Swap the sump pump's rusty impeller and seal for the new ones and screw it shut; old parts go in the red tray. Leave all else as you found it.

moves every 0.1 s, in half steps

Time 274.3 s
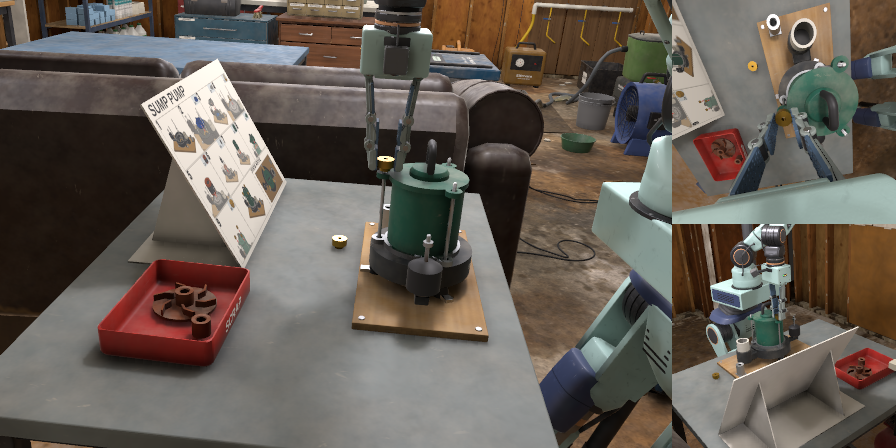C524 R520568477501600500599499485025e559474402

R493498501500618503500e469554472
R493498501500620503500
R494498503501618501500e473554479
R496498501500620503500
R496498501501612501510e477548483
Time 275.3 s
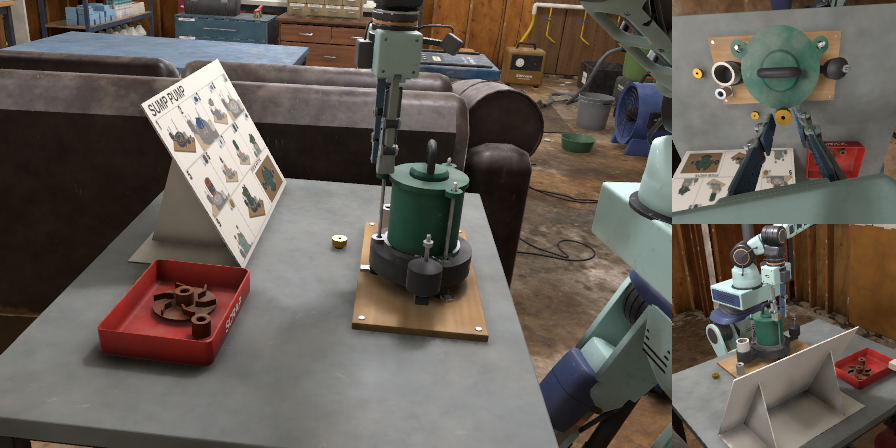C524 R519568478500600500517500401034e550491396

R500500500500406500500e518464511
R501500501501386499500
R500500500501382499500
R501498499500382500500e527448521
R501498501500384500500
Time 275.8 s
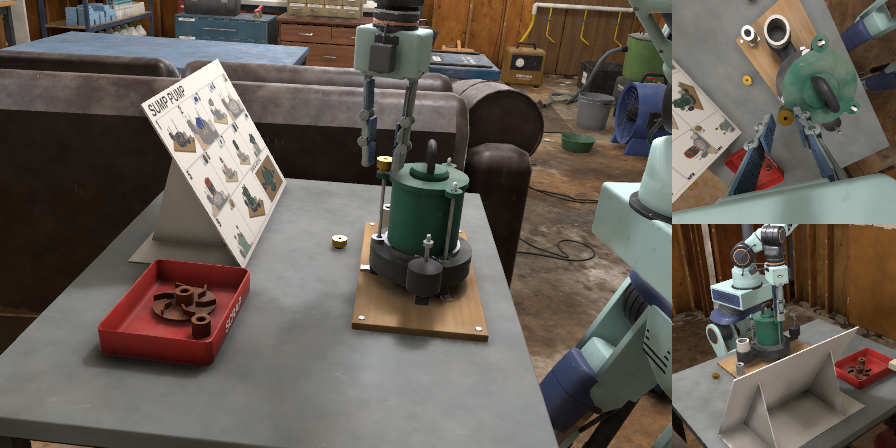C524 R520568478500600500594500467034e556479400

R501500501501382499500
R501500501501380499500e531452531
R500500500500384500500
R500500500500384500500
R500500500501380499500e534456540
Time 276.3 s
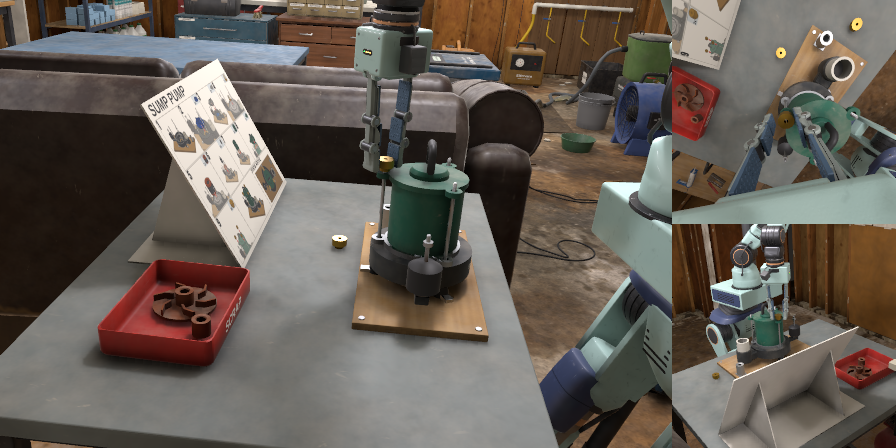C524 R520568478500600500571500570034e565465410

R500500500501382499500
R500500500500382500500e532466541
R501498501500384500500
R501500499500382500500
R500500500501384499500e526474541
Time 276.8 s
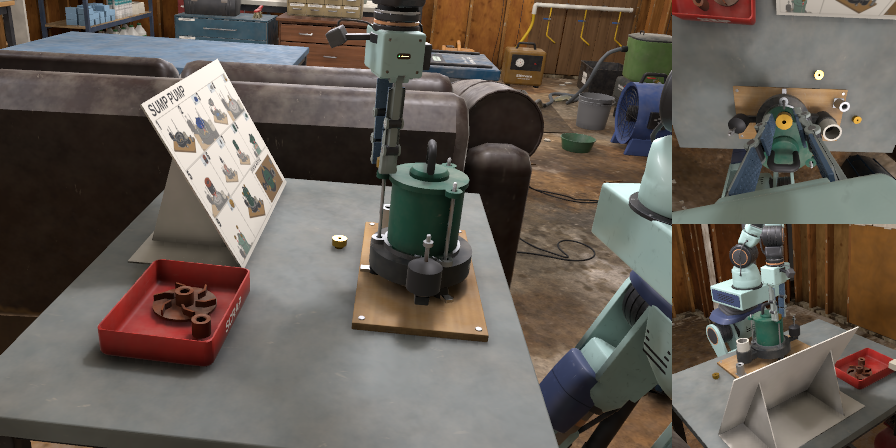C524 R520568478500600500469500595034e573456422

R501500501501382499500
R500500500500384500500e521482535
R500500500500384500500
R501500499500380500500
R500500500500384500500e517490528
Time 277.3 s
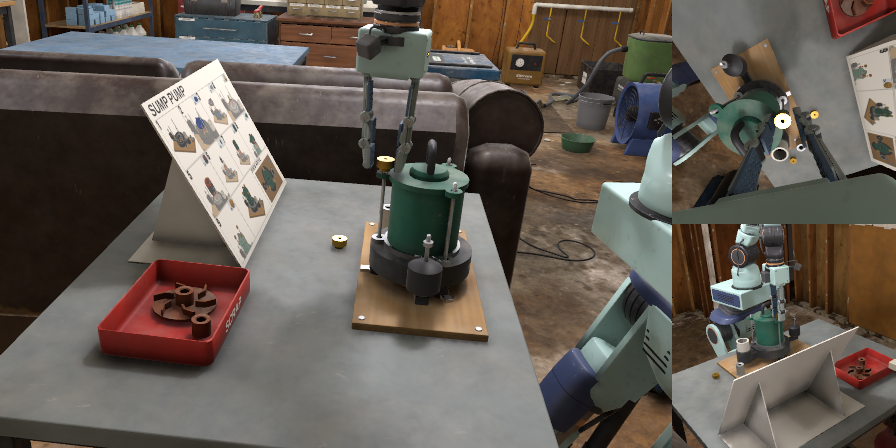C524 R520568478500600500401500515034e579451433

R501500501500382500500
R500500500501380499500
R500498500501390501480
R500500500500434500500e507496507
R500500500500474500500
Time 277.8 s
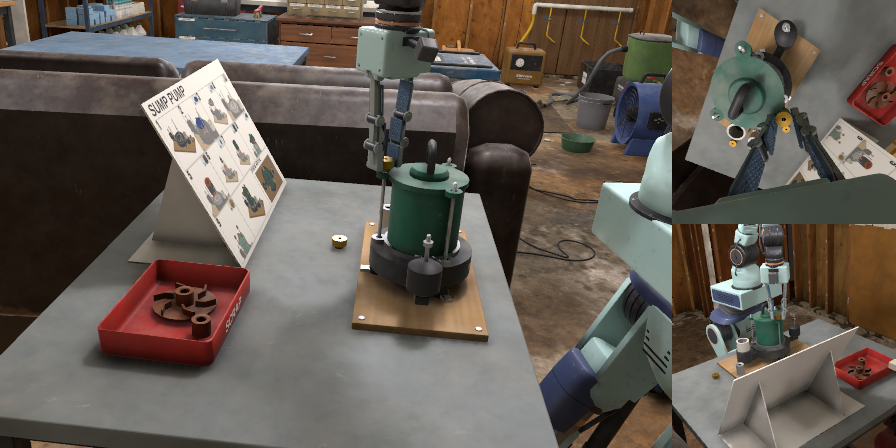C524 R520568478500600500424500435026e582450438

R499500499
hold
hold
R499500499500510500500
R499500499500550500500
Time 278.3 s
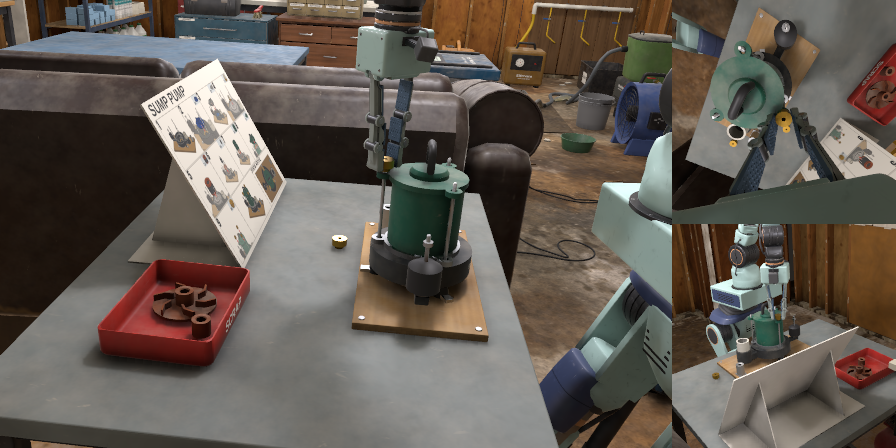C524 R520568478500600500420500440025e582450438

R499500499499594501500
R499500499499616501500e487506474
R499500499499620501500
R497500497499620501500
R496500498499620501500e483512467
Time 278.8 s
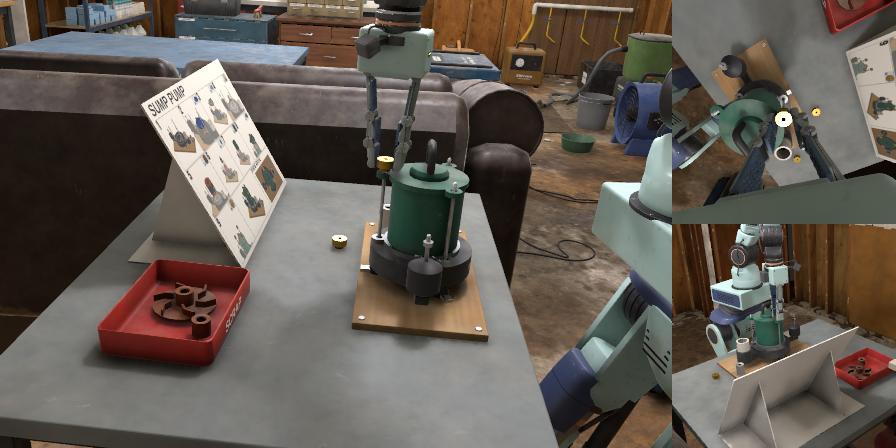C524 R521568478500600500408500540025e579451432

R496500498500618503500
R496500498500620503500
R493500498500620503500e475520458
R493500498500622503500
R493500498501620501500e470528452
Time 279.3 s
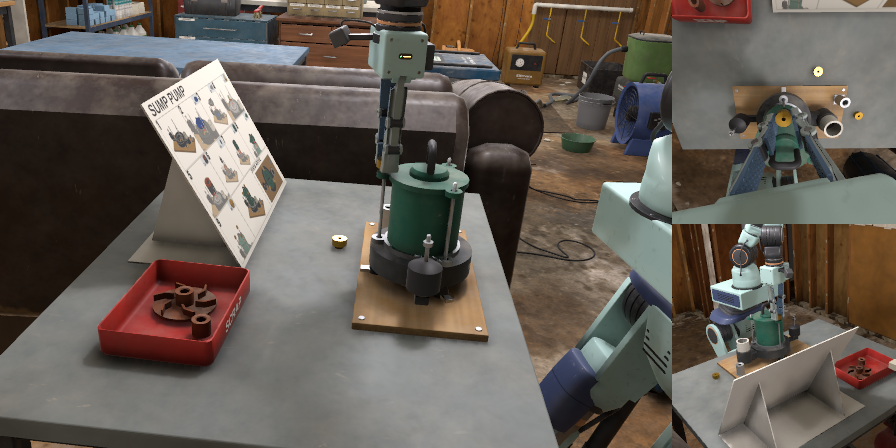C524 R521568478500600500495500600025e573456422

R493500501500620503500
R493500501500622503500e467538452
R493500501501620501500
R493500501501618501500e465546453
R494500503500618503500
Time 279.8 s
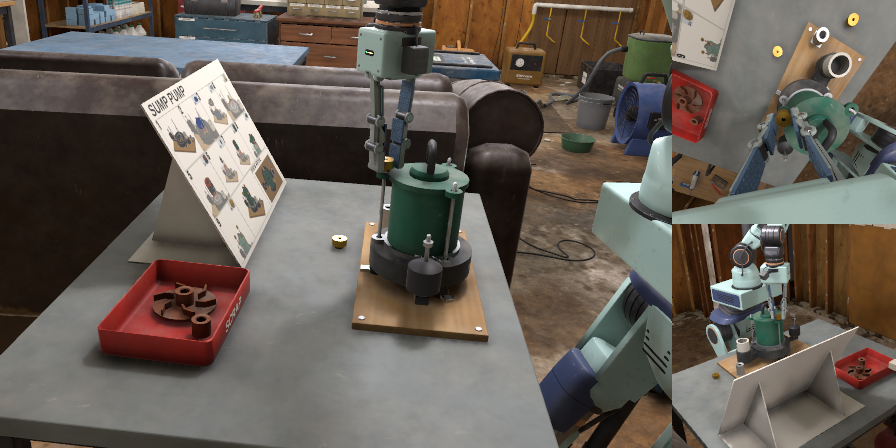C524 R521568477501600500587500550025e565466409

R494500503501622501500e464552457
R494500503501622501500
R496500504501620501500e468554465
R497500503501620501500
R497500503501622501500e470556470
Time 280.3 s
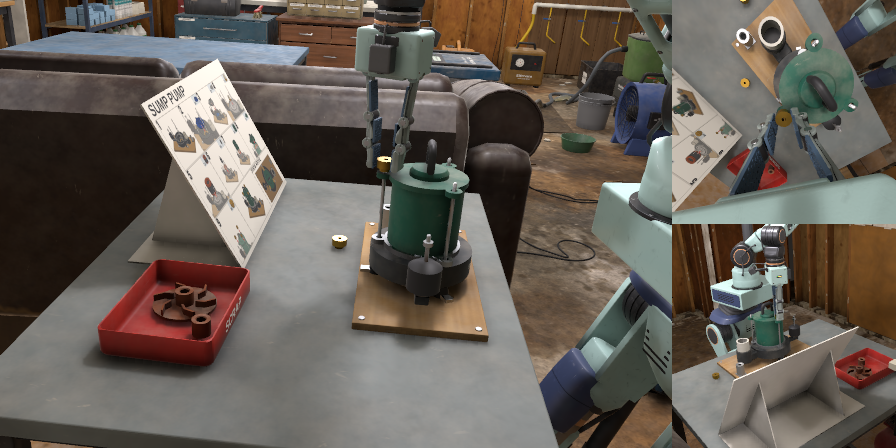C524 R520568477501600500582499443025e556479400

R499500501501618501500
R499500501501618501500e474556478
R499500501501610501510
R500500500501570501508
R500500500501526501500
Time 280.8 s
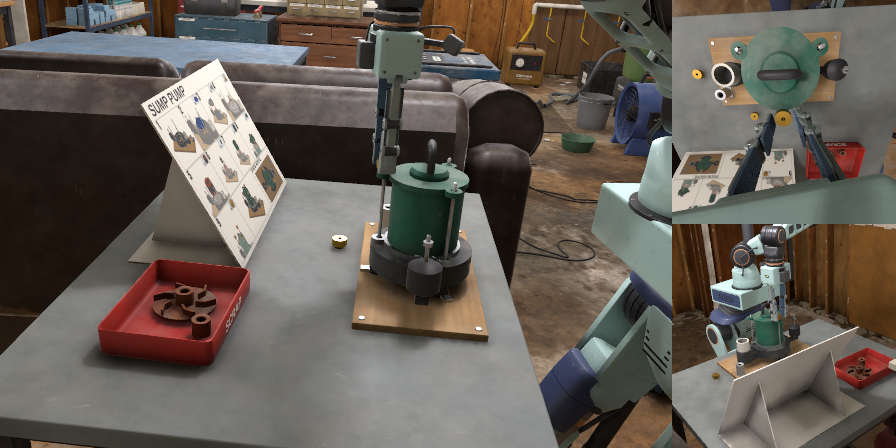C524 R520568478500600500511500401034e550491396

hold
hold
hold
R500500500500450500500e507484505
R500500500501400499500
R501500501501382499500
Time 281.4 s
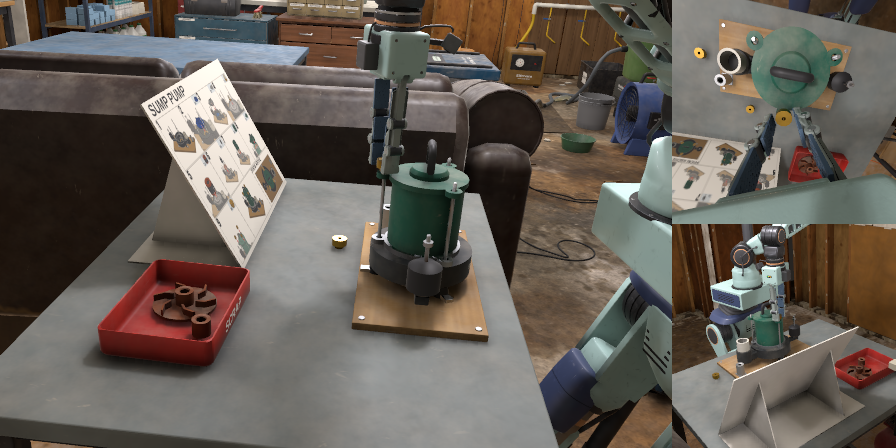C524 R520568478500600500544500410034e552488396

R503500500501380499500e526448520
R500500500500384500500
R499500499501384499500e529452525
R501500501501384499500
R500500500501380499500e530452533
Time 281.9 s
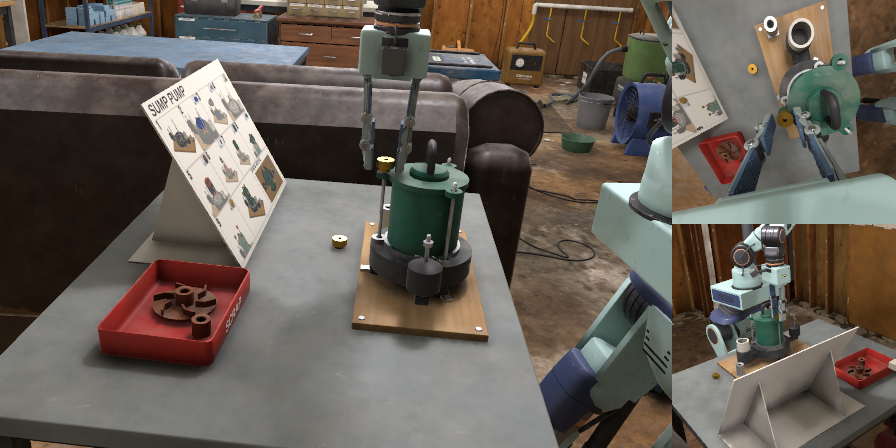C524 R520569478500600500600500500034e560473403

R500498500500384500500
R500500500500382500500e532454538
R501500501501382499500
R500500500501380499500e532460544
R500498500500382500500
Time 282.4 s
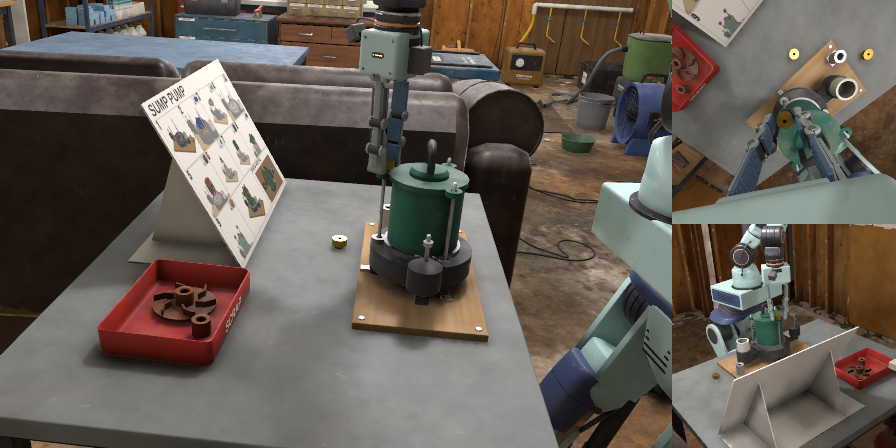C524 R520568478500600500545500589034e568461414

R500500500500382500500e530466545
R500500500501384499500
R500500500501382499500e526476541
R499500501500380500500
R501500501500380500500e521482538
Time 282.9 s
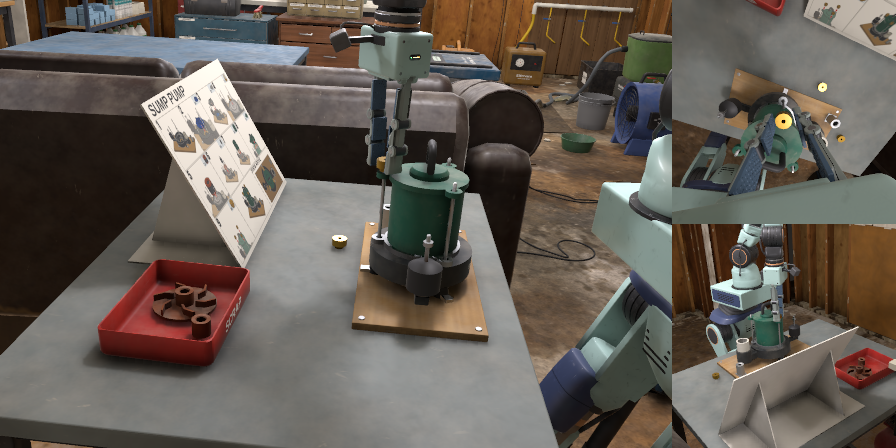C524 R520568478500600500439500580034e576453427

R500500500501384499500
R501500499501384499500
R500500500500384500500
R500500500500380500500e514492525
R500500500500382500500
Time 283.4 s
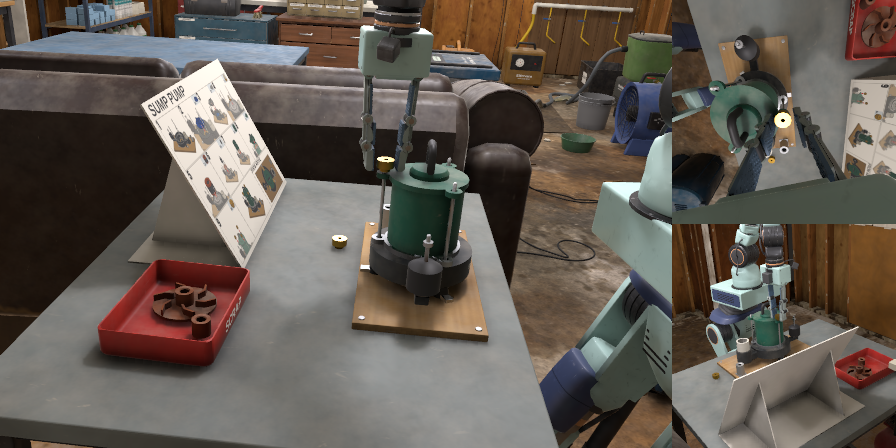C524 R520568478500600500402500482034e580450435

R499500499500390500481
R500498503500434500500
R500500500500478500500
hold
hold
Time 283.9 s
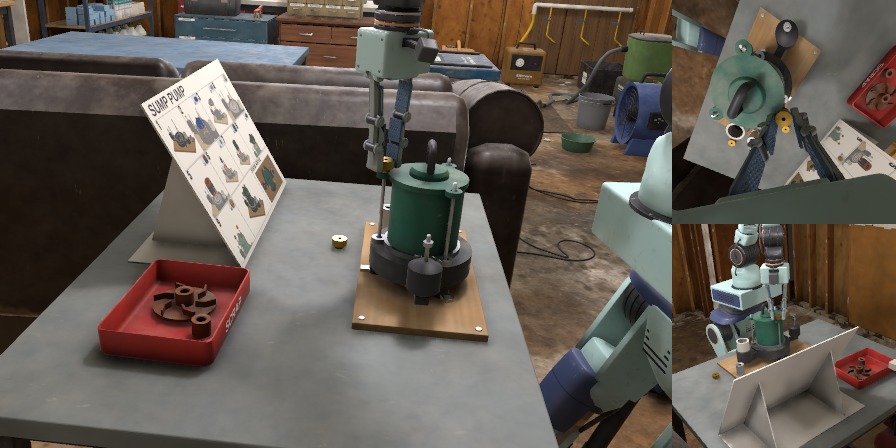C524 R520568478500600500424500435026e582450438

R500500497500500500500
R500500497500508500500
R500500497500550500500
R500500497500594500500e490506477
R499500499499614501500
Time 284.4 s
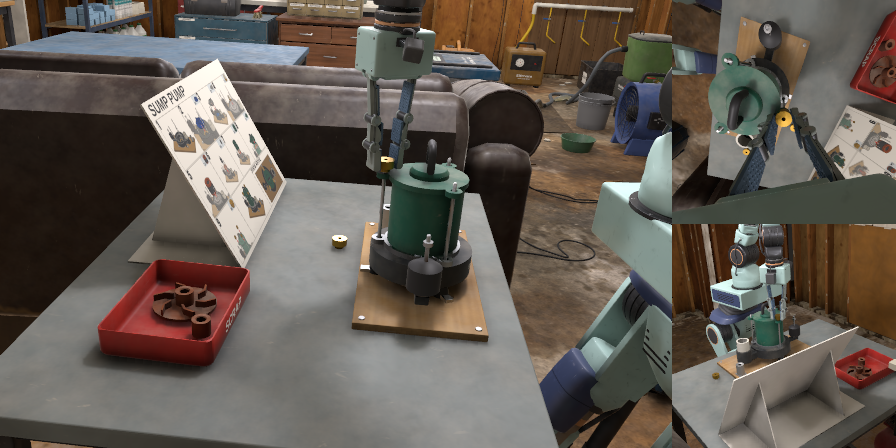C524 R520568478500600500407500464025e581450436

R497500497499620501500
R497500497499620501500e484510468
R497500497500620503500
R494500497500620503500
R494500497500620503500e478516461
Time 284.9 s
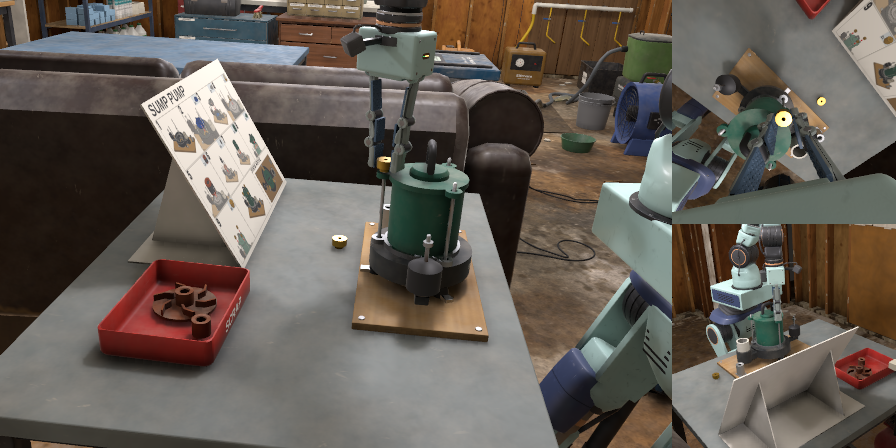C524 R521568478501600500426500568025e577453429

R493500498500620503500
R493500498500620503500e472524455
R492500500500622503500
R492500500500620503500e470534452
R492500500500620503500
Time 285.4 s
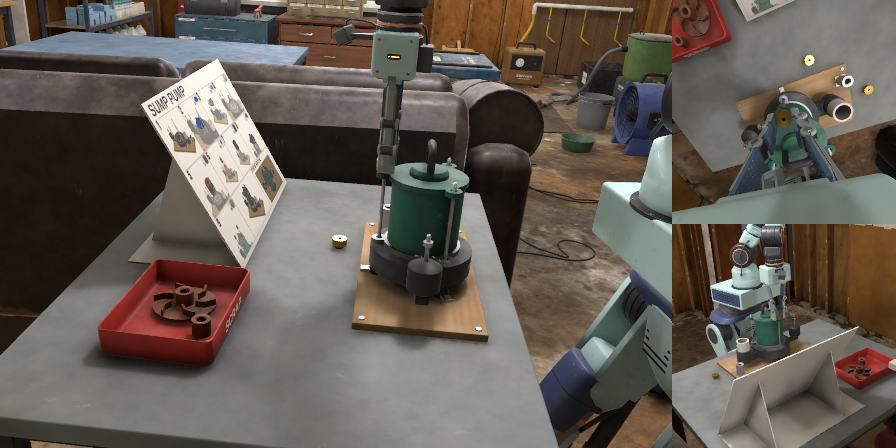C524 R521568477500600500528500596025e570459416

R493500501501620501500
R491500502500620503500e464546454
R493500504500620503500e461552454
R493500504501618501500e465552459
R494500503501620501500e466552463
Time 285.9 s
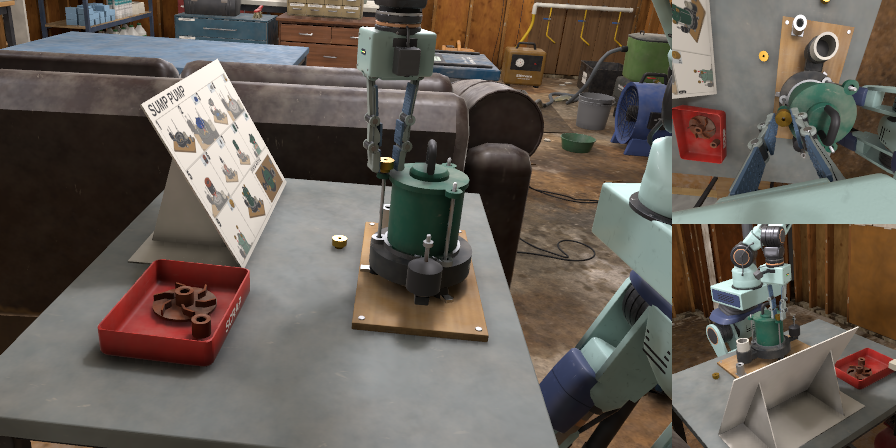C524 R521569477501600499598500518025e561471405

R496500504501620501500
R496500504501620501500e469554469
R497500503501622501500
R497500503501620501500e473554476
R500500503501620501500
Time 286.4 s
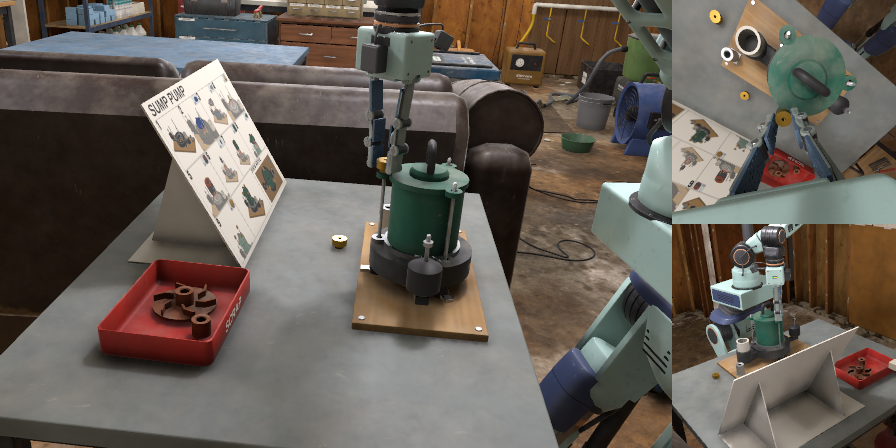C524 R520569477500600499559499419025e553485398

R499500501501610501510e478550482
R500500500501570501508
hold
hold
R501500501500492500500
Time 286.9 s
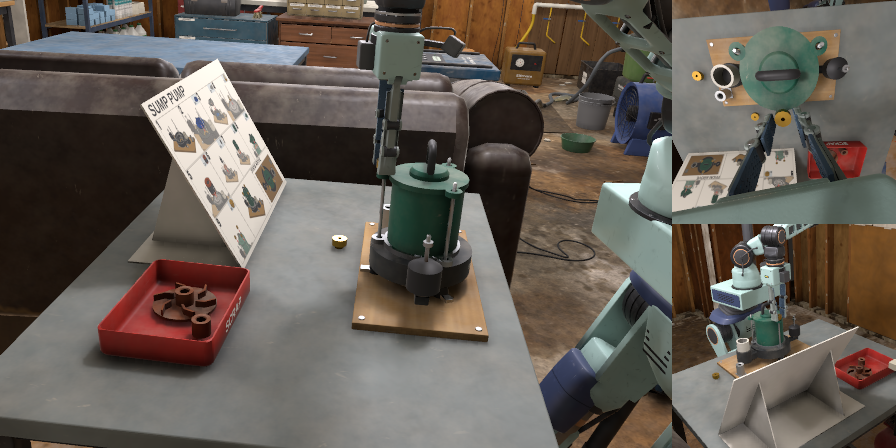C524 R520569478500600500510500401033e550492395

R500500500500450500500
R500500500501406499500e518462511
R500500500501388499500
R500500500501382499500e525452518
R501500501500382500500
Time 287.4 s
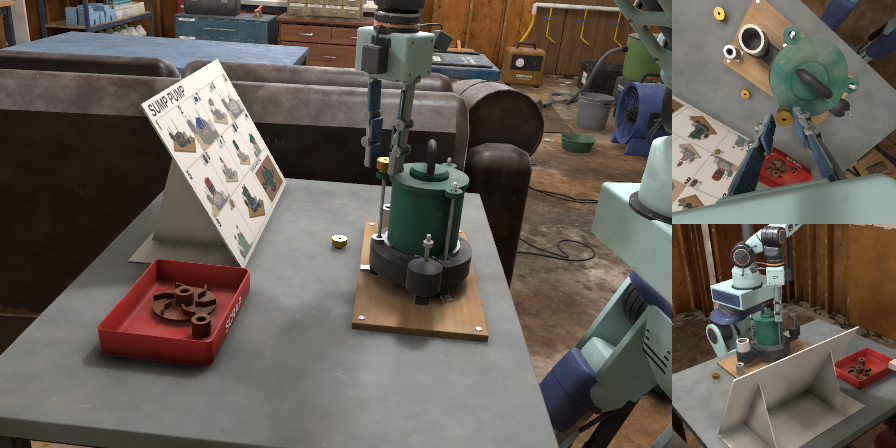C524 R520569478500600500578500438033e555482399

R500500500500382500500e529450525
R500498500501380499500
R500500500501382499500e530452530
R500500503500380500500
R500500503500382500500e532454541
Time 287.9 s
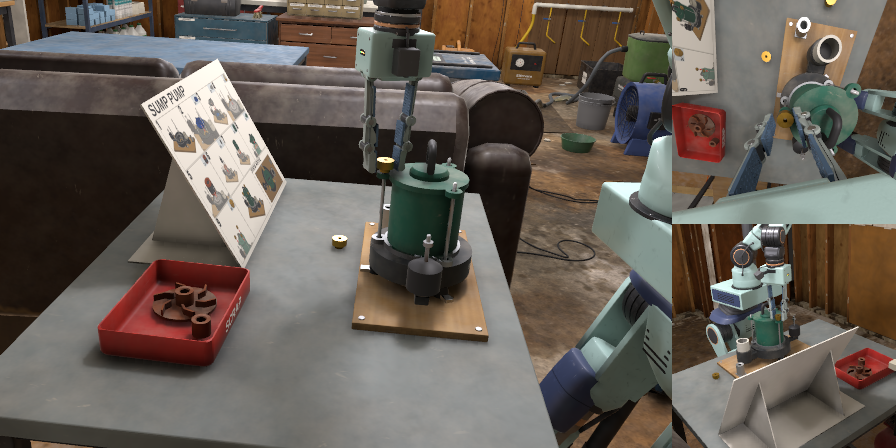C524 R520569478500600500590500543033e563468407

R500498500501382499500
R501500499501382499500e532460541
R500500500500380500500
R500500500500384500500e529468544
R500498500500384500500
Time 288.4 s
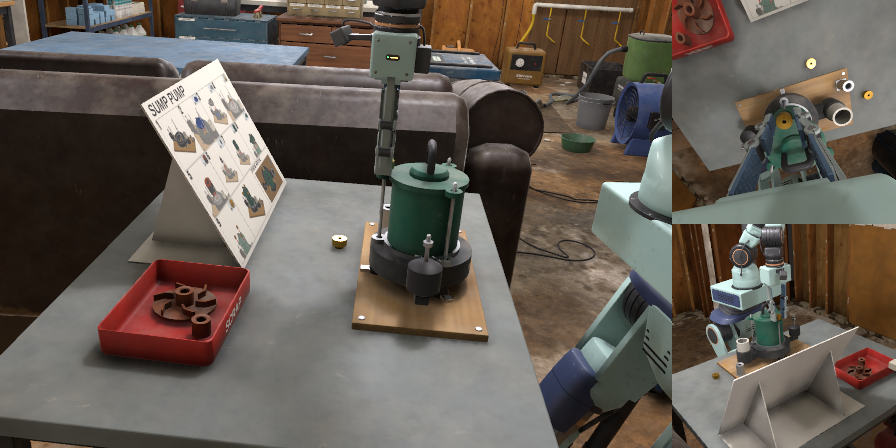C524 R520569478500600500502500600033e571457419

R500500500501382499500
R501500501503382500500e524480538
R500500500500382500500
R500500500500384500500
R499500501501382499500e518488532
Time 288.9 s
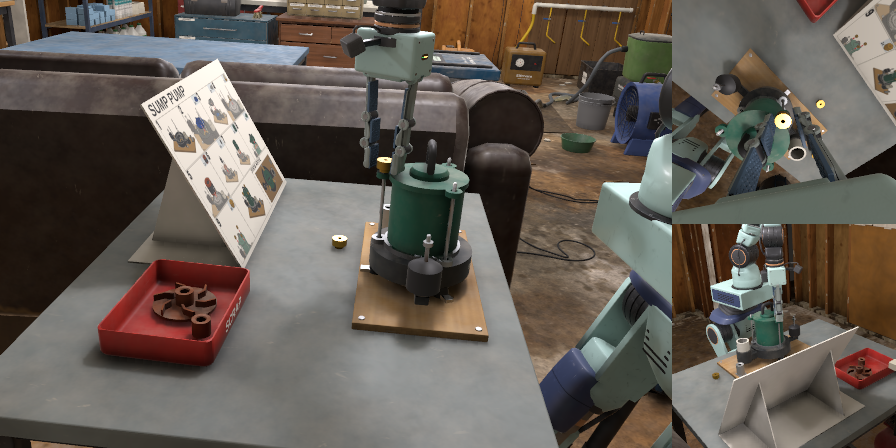C524 R520569478500600500411500546033e578452431

R500500500501382499500
R500500497500382500500e513492523
R501500501500382500500
R500500500500390500481
R500500500500432500500
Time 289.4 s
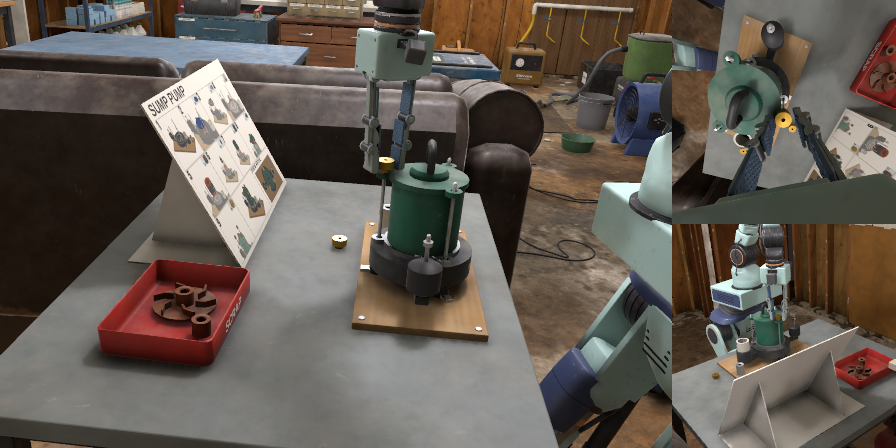C524 R520569478500600500418500443033e581450438

R500500500
hold
hold
hold
hold
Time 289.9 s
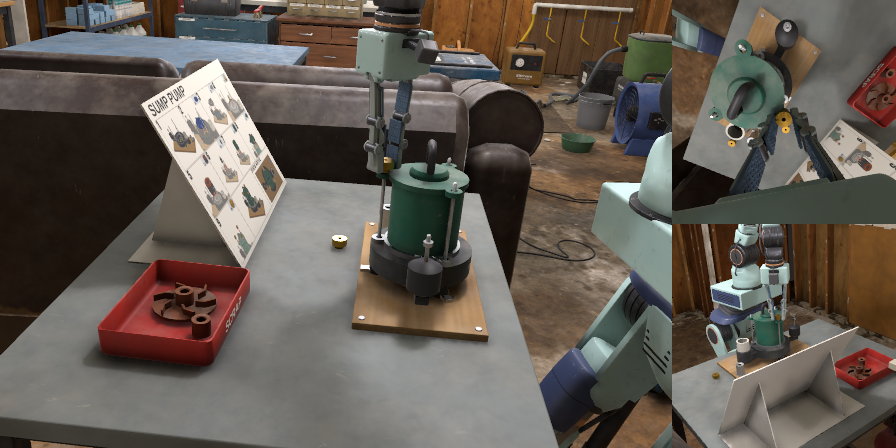C524 R520569478500600500424500435025e582450438

hold
R499500499500548500500
R499500499500598500500e490504477
R499500499499616501500
R499500499499620501500
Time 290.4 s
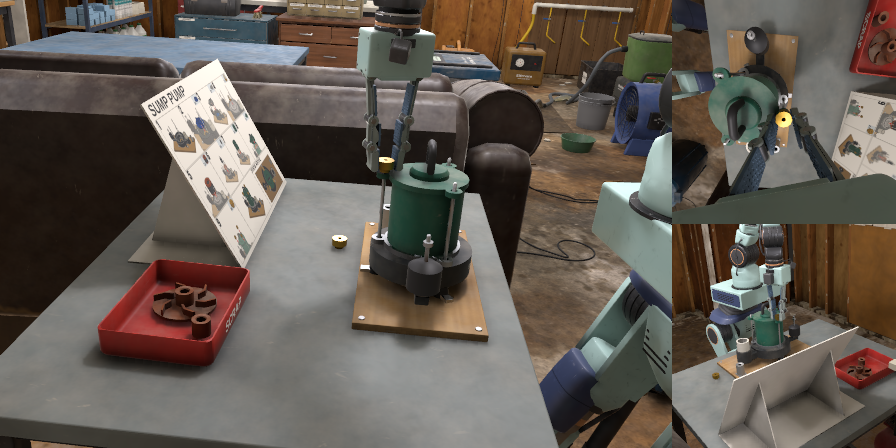C524 R520569478500600500401500486025e580450435

R497500497499620501500e484510468
R496500498499620501500
R496500498500618500500
R494500497500618500500e479518459
R493500498500620503500
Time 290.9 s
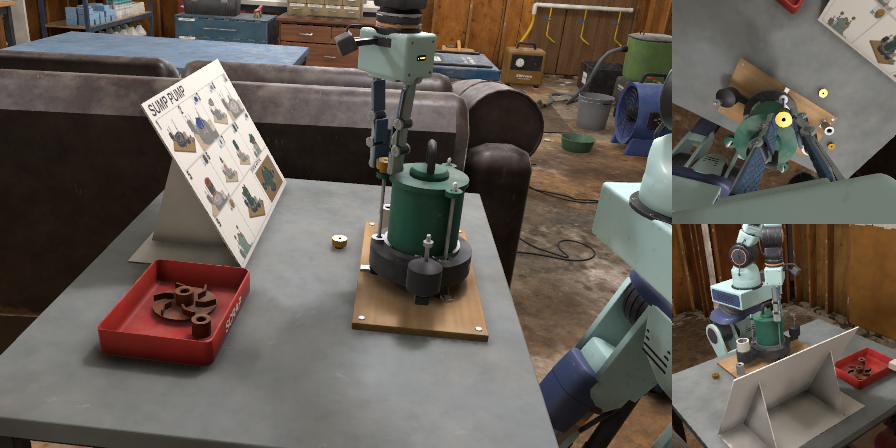C524 R521569478501600500443500582025e576454426

R493500498500622503500e472524452
R493500498500620503500
R493500501499620501500e468534453
R493500501499620501500
R493500501501620501500e465542453
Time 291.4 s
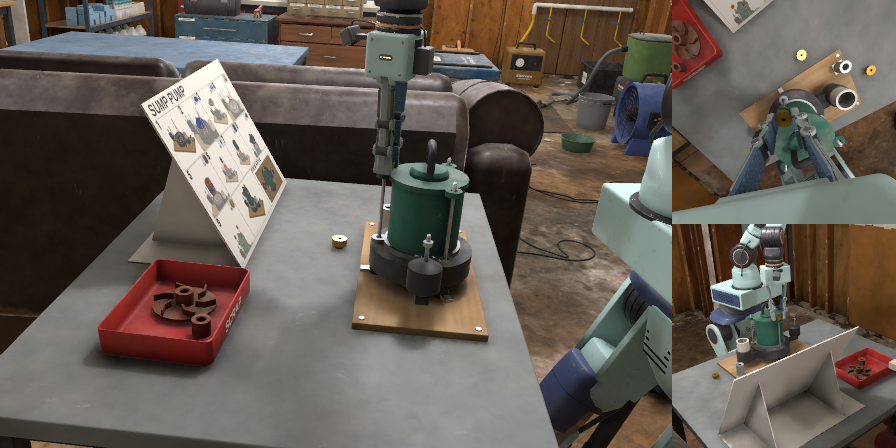C524 R521569477501600500548500588025e568462414

R493498501501622501500
R494498503500618503500e465548456
R494498503500620503500
R494498503501620501500
R496498504501618501500e469552466
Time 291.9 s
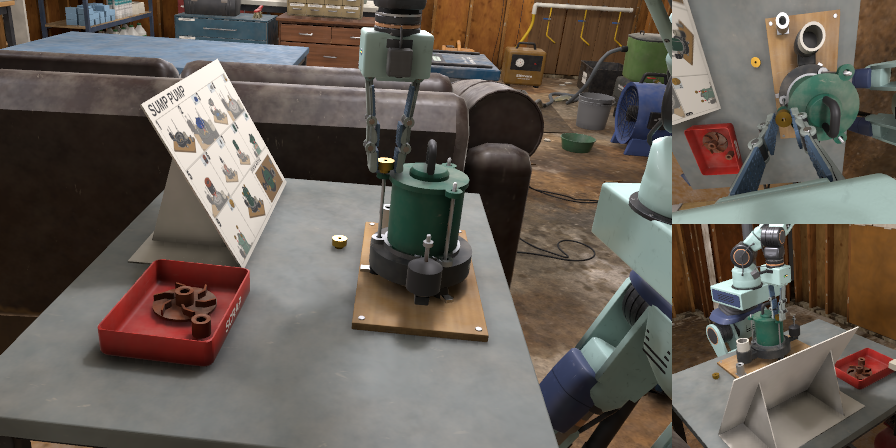C524 R521569477501600499600499496025e559474403

R497498503501620501500
R497498503501620501500e472554472
R499498501501620501500
R499498501501620501500e474554478
R499498501501612501510
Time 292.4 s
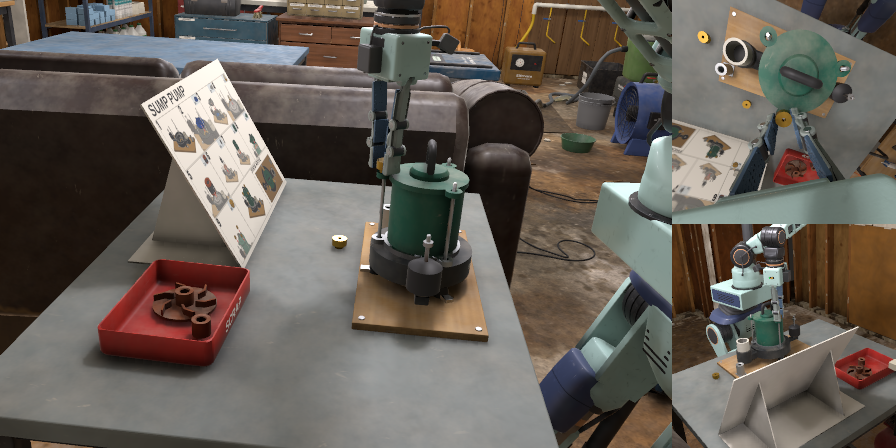C524 R520569478500600499540499408025e551488397

R500498500501568501509
R500498500501524501500
hold
R500502500501492499500
R500502500501450499500e508486503
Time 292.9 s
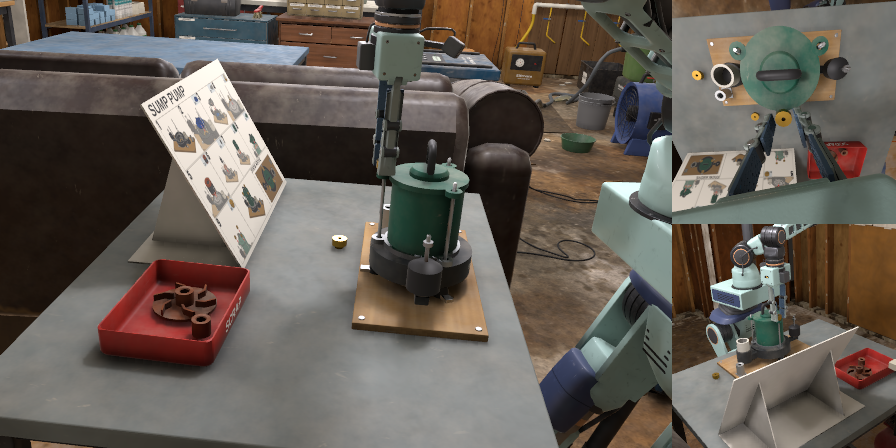C524 R520569478500600500512500401034e550491395

R500500500500406500500
R501500501500386500500e523452517
R501498501501382499500
R500500500501382499500e526452520
R500500500500380500500
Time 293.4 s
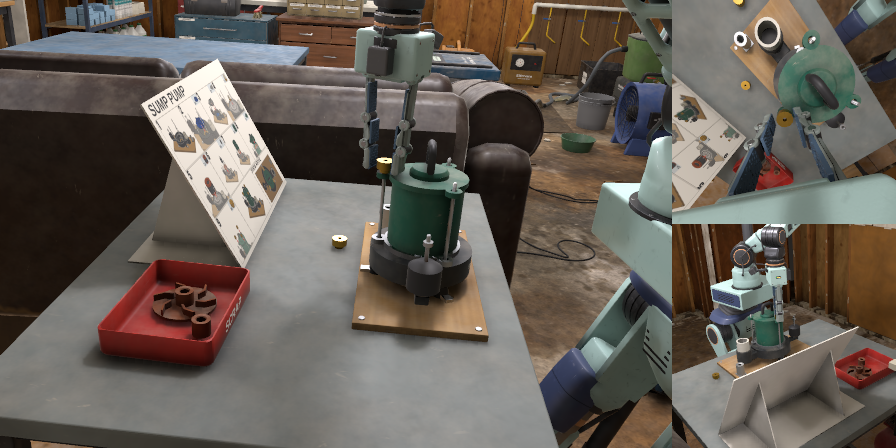C524 R520569478500600500590500457034e556479400

R501500501501382499500e528450528
R500498500501380499500
R500500500501384499500e531454534
R500500500500382500500
R500500500500384500500e532458541
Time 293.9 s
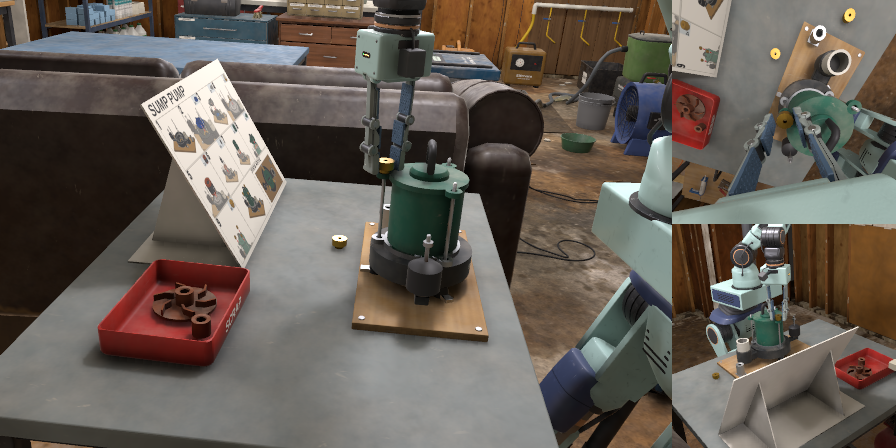C524 R520569478500600500578500562034e565466410

R500498500500384500500
R500500500501384499500e531464542
R500500500501382499500
R500500500501382499500e528470542
R501498501500382500500
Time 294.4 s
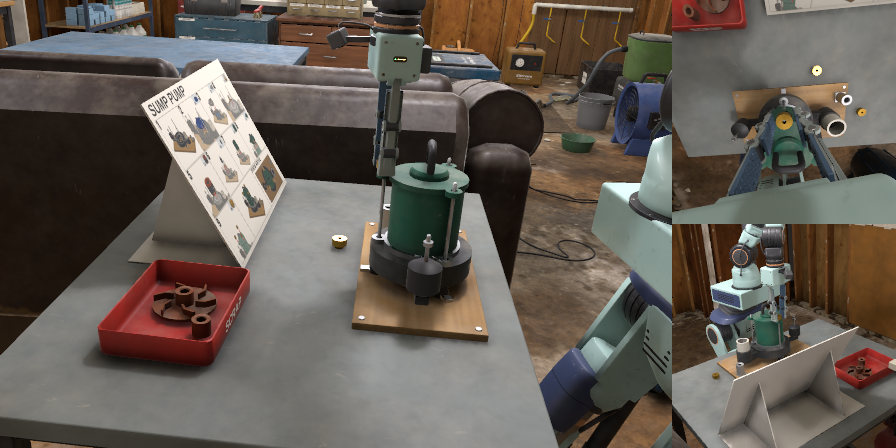C524 R520569478500600500480500598034e573456422

R501500501500382500500e524480541
R500500500500382500500
R500500500501384499500
R500500500501382499500e517488531
R500500500500382500500
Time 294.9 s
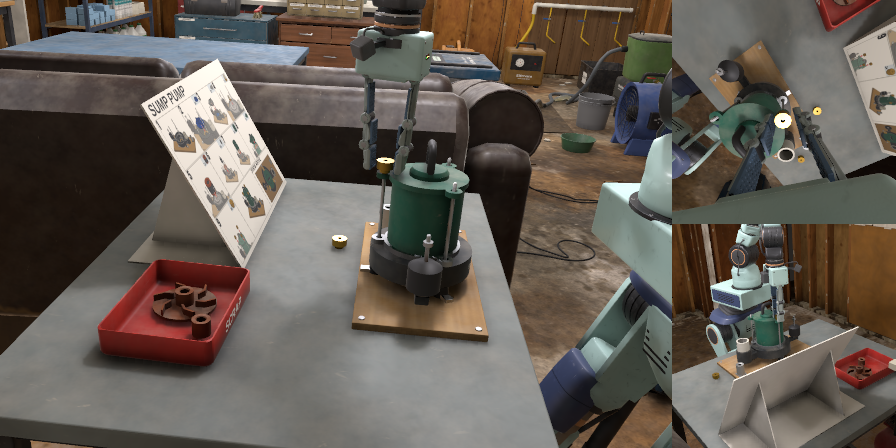C524 R520569478500600500403500526034e578452432

R500500500500382500500
R500500500500384500500e512492522
R500500500500392500480
R500500500500430500500
R500500500500476500500
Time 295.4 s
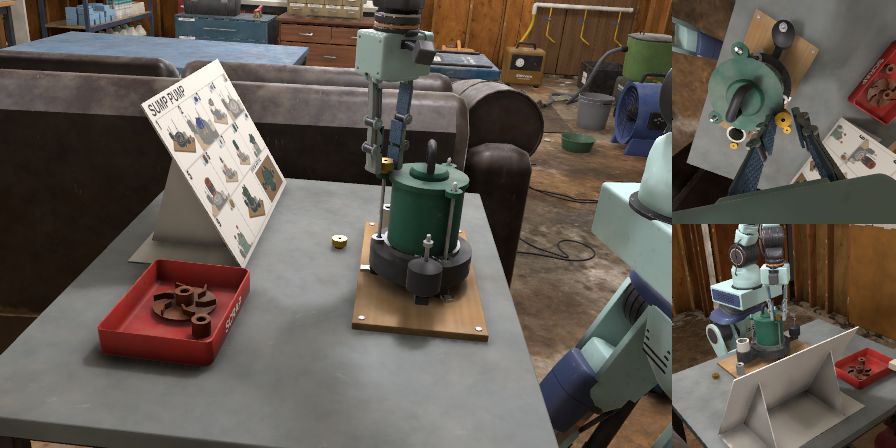C524 R520569478500600500423500436026e581450438

R499500499
hold
hold
R499500499501508501500
R499500499500548500500
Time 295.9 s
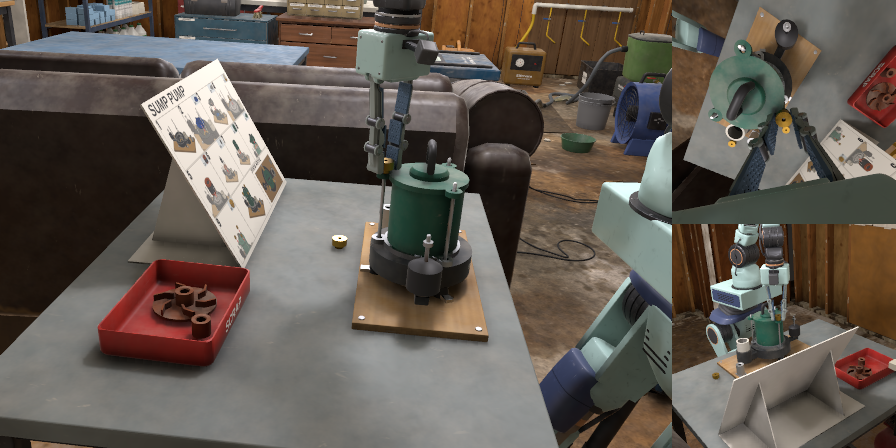C524 R520569478500600500423500436025e581450438

R499500499500590500500e490506480
R499500499499610501500
R499500499499616501500
R497500497499616501500e483510469
R496500498499614501500
